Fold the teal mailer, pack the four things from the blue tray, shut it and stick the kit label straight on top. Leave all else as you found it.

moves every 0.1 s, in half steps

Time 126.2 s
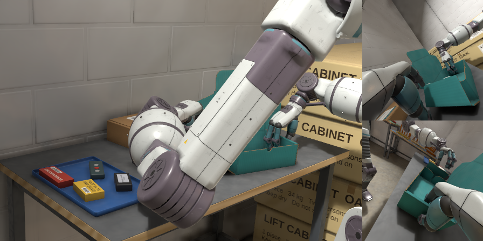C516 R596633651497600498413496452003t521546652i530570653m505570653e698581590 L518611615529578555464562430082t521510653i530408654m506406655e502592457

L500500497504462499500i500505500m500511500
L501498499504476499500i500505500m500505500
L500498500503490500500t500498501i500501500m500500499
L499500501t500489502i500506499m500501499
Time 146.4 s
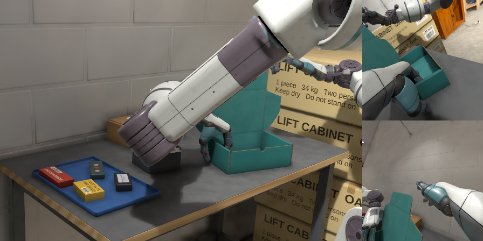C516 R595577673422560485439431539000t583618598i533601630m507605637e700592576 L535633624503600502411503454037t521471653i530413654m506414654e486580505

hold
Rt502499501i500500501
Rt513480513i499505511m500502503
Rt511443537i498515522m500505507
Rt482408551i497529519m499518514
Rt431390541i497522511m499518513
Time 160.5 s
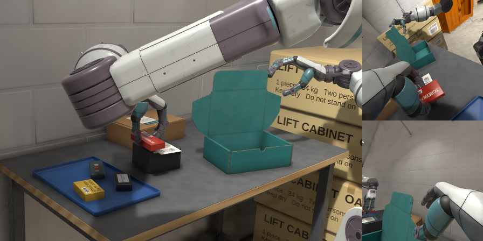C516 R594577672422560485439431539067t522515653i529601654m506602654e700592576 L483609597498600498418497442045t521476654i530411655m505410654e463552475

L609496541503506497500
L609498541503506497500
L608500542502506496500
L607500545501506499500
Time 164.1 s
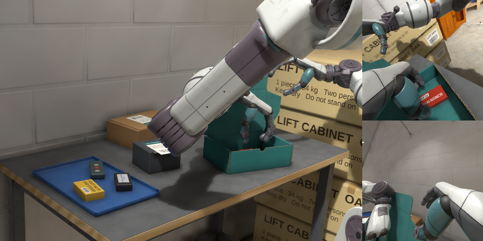C516 R594577672421560485440431539067t522515653i529601654m506602654e700592576 L571620640500600500410500456060t521482653i530402655m505401655e501582530

L431438461500498500500t500510500i500490500m500490500
L412460453
L403482446
L400490446499498499500
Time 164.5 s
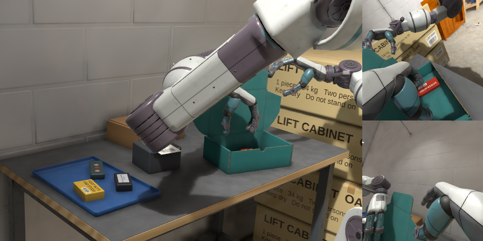C516 R594577672422560485439431539067t522515653i529601654m506602654e700592575 L552610629500600501411500455079t521492654i530392655m505392655e489577520

L401496444
L401498444497498500500
L401498444499498501500
L401500444
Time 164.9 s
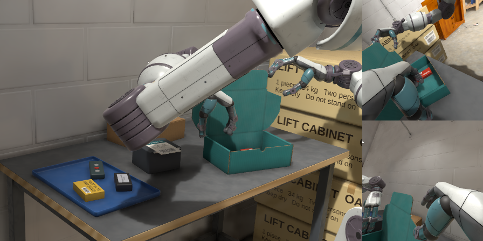C516 R594577672422560485439431539067t522515653i529601654m506602654e700592576 L532609618500600501411500454080t521492653i530392655m505392655e478571504

L401500444499498501500
L403500443497498500500
L406500440499498499500
L406502437500498500500
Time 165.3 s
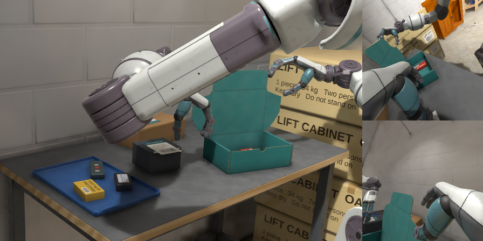C516 R594577672422560485439431539067t522515653i529601654m506602654e700592576 L512609606500600501412501453080t521492653i530392655m505392655e469563489

L407504436499496501500
L409504435
L410506430
L412506429500498500500
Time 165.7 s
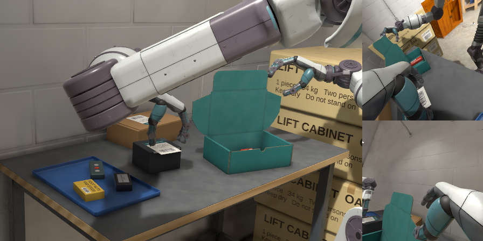C516 R594577672422560485439431539067t522515653i529601654m506602654e700592576 L493610592500600501413500451080t521492653i530392655m505392655e463552473

L412506429500496500500
L410506430
L410506430497498500500
L413506431497498500500
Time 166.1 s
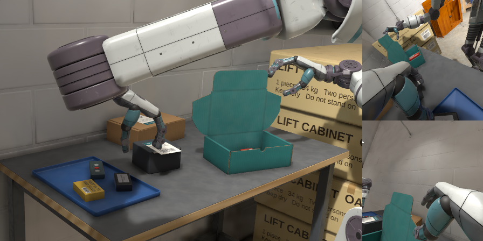C516 R594577672422560485439431539067t522515653i529601654m506602654e700592576 L475611577500600500414500449080t521492653i530392655m505392655e459539460

L412506429499496501500
L412506429
L412506429500498500500
L412506429500498500500
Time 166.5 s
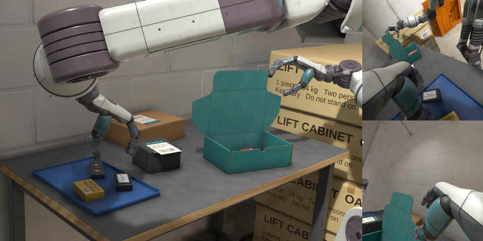C516 R594577672422560485440431539067t522515653i529601654m506602654e700592576 L457612563500600501415501448080t521492653i530392655m505392655e457526451

L412506429499496501500
L416504433
L446504457497498500500
L479502484
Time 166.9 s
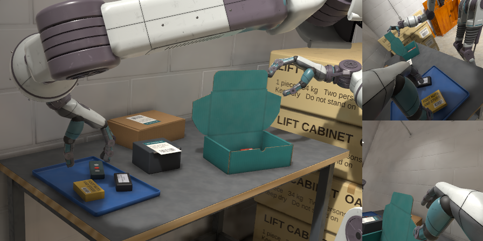C516 R594577672422560485439431539067t522515653i529601654m506602654e700592576 L443613552501600501416501446080t521492653i530392655m505392655e458523444

hold
hold
hold
hold
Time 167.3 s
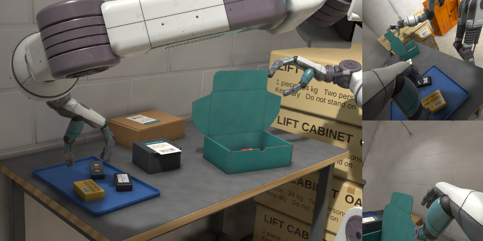C516 R594577672422560485439431539067t522515653i529601654m506602654e700592576 L443613552500600500416500446080t521492653i530392655m505392655e458523445

L503534506t500498500i500502500m500502500
L507570513t500497500m500501500e499526525
L505586512t500498500m500502500e505546526
L503576509t500500499e512556516
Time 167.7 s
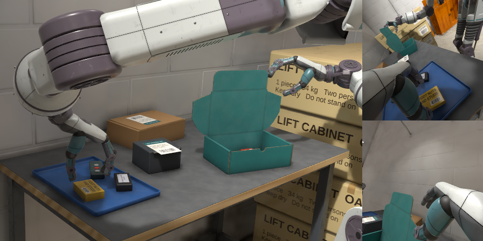C516 R594577672422560485439431539067t522515653i529601654m506602654e700592575 L443626554500600500416500446076t521490653i530394655m505393655e458528449

L503566500t500496500i500503500m500502500
L501550499t500499500i500502500m500502500
L500530500t500497501
Lt500493500i500504500m500503500
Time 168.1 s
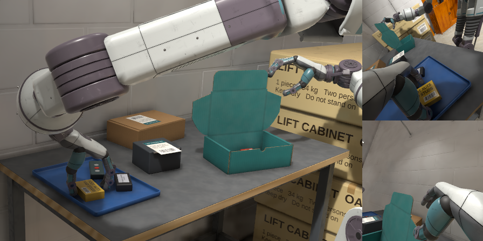C516 R594577672422560485439431539067t522515653i529601654m506602654e700592576 L444635554500600500416500446072t521488654i530396655m506395655e461537451

Lt500499500i500501500m500501500
Lt500497500i500503500m500502500
L500502500t500493499i500506499m500504499
Lt501489499i500508499m500505499
Lt500489499m500505500
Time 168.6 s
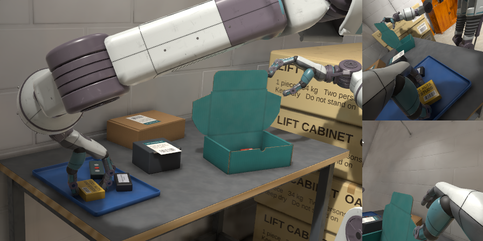C516 R594577672422560485439431539067t522515653i529601654m506602654e700592576 L444635554500600500416500446059t522481653i530403654m506399654e461538451

Lt500491499i500506500m500505500
Lt500493499m500504500
Lt501492499i500508499m500506499
L500494500t501491499i500508499
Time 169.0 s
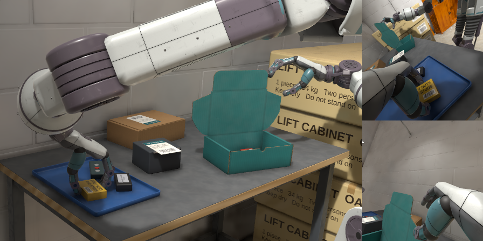C516 R594577672422560485439431539067t522515653i529601654m506602654e700592576 L444635554500600500416500446051t522476653i530405654m506404654e461538451

L500486500i500509499m500505500
L500462500t501490499
L500440500
L497446500
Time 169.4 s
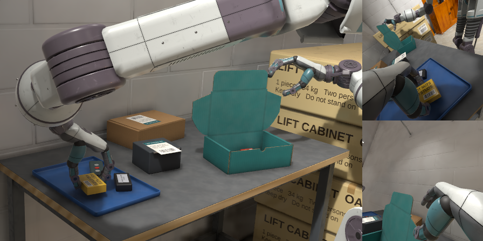C516 R594577672422560485439431539067t522515653i529601654m506602654e700592576 L444628554500600500416500446050t522477653i530407654m506406655e459532449

L501474499
hold
hold
hold
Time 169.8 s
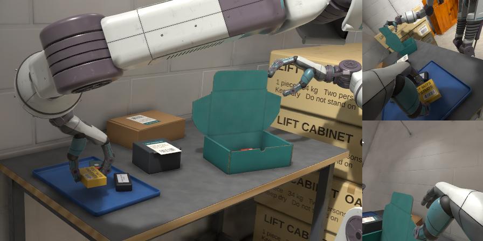C516 R594577672422560485439431539067t522515653i529601654m506602654e700592576 L444625554500600500416500446050t522477653i530407654m506406655e458529449

hold
L507458504e489458497
L515422513e482424495
L540420534e483436505
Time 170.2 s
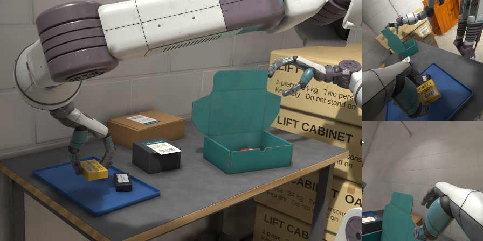C516 R594577672422560485439431539067t522515653i529601654m506602654e700592576 L445617555500600500416500446050t522477653i530407654m506406655e456522448

L566450550500502500500e492484515
L581476561e504540519
L584484569501502499500e509564524
L587494567501504499500
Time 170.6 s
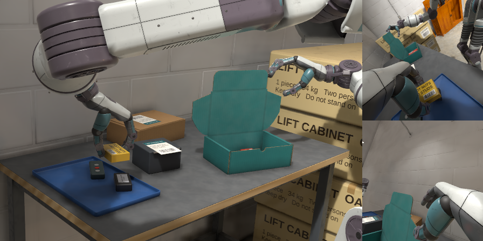C516 R594577672422560485439431539067t522515653i529601654m506602654e700592576 L460611567500600500415500447050t522477653i530407654m506406655e456526452

L585492568
L587496567500504500500
L588498568
L587496569501502499500
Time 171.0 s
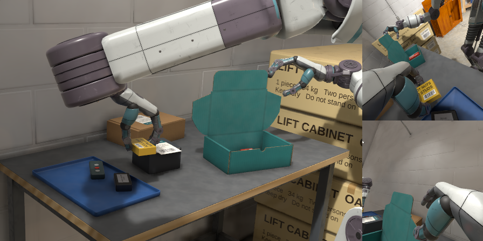C516 R594577672422560485439431539067t522515653i529601654m506602654e700592576 L478610581499600500414499449050t522477653i530407654m506406655e459539461

L587496567501502499500
L585496565501504499500
L587496567
L588496565500502500500
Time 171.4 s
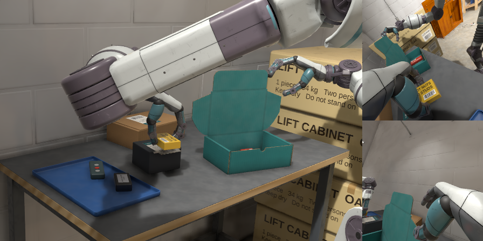C516 R594577672422560485439431539067t522515653i529601654m506602654e700592576 L496609594500600500413500451050t522477653i530407654m506406655e463552474

L588496565500502500500
L588496562501504499500
L590498561
L591498560503502500500
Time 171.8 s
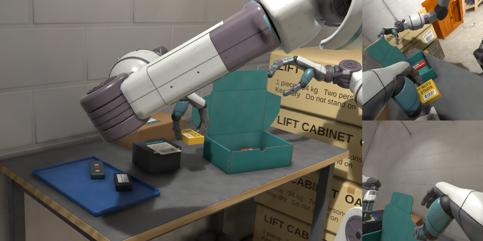C516 R594577672422560485439431539067t522515653i529601654m506602654e700592576 L514609607500600500412500453050t522477653i530407654m506406655e469563489

L593498558501502501500
L591498557500504500500
L593500556
L593506556501502499500
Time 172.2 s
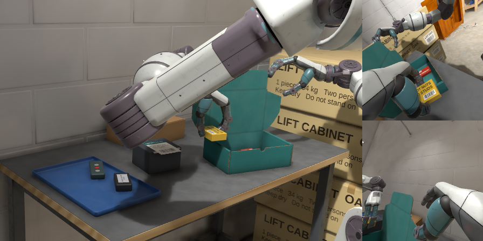C516 R594577672422560485439431539067t522515653i529601654m506602654e700592576 L533609619500600499411500454050t522477653i530407654m506406655e478570505

L593512553503502500500
L583530548501504501500
L572550542
L547576527
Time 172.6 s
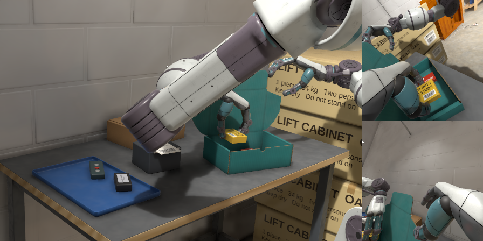C516 R594577672422560485439431539067t522515653i529601654m506602654e700592576 L550615629499600499410499456050t522477653i530407654m506406655e488577518

L522590512501500499500
L506584500
L500564497
L499542499
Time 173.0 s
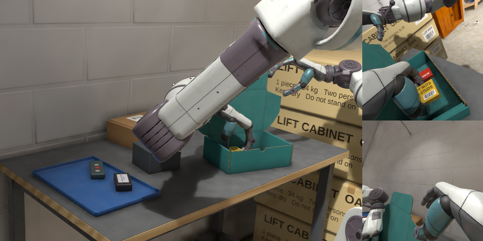C516 R594577672422560485439431539067t522515653i529601654m506602654e700592576 L553630631500600499410500456050t522477653i530407654m506406655e494582517

L499530499t501492499i499505499m500502499
L499516499t500497500i500502500m500501500
Lt500501500i500499500m500499500
hold
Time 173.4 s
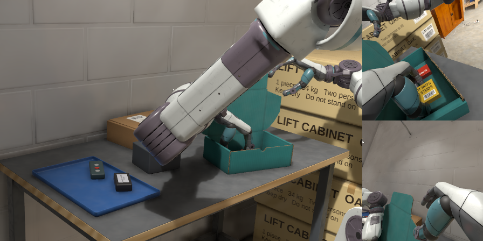C516 R594577672422560485439431539067t522515653i529601654m506602654e700592576 L553635631500600500410500456052t522478653i530405654m505405655e494583517

Lt500501500i500499500m500498500
Li500499500m500498500
Lt500503500i500497500m500496500
Lt500505500i500495500m500494500
Li500496500m500493500
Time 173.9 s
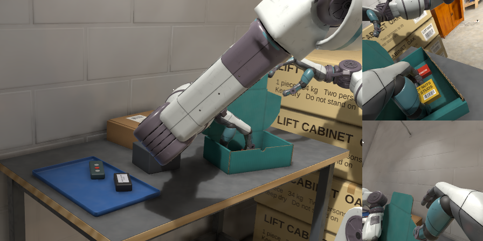C516 R594577672422560485439431539067t522515653i529601654m506602654e700592576 L553635631500600500410500456058t522481653i530402654m505403654e494583517

Li500498500
Lm501496500
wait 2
Lm500499500
hold
